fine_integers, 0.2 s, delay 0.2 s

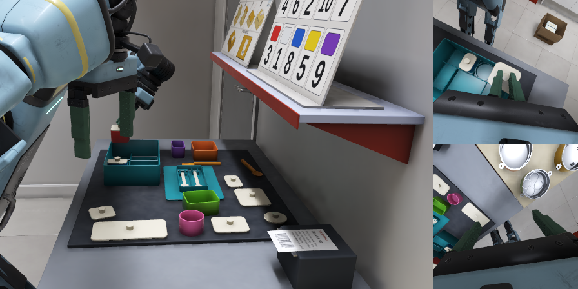R 311 -332 1140, -1 0 -100, -45 -90 1, 110. L 290 333 990, -57 -15 -81, -25 97 -1, 15. Base. Camera 375 -954 1330, 16 94 -30, 99 -15 5
31097,-33204,113950,30532,-7179,-118,11000,28975,33306,99036,3084,-24995,1116,1468,0,0,0

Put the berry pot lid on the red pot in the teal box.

31103,-33211,113955,30532,-7179,-117,11000,29077,33103,96893,3122,-24796,1210,20,17,2,-1
